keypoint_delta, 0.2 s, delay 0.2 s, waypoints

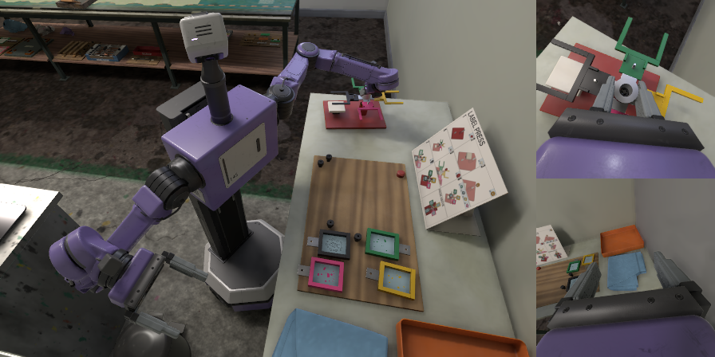R -175 554 172, 88 36 -31, -32 -3 -95, 94. L 415 851 1200, -11 74 66, 99 0 16, 38. Base. Camera 986, -4 77 63, 100 5 0

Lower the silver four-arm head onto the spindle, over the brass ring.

R500501499500499500500499500 L500528499462499493537499506 B500500500
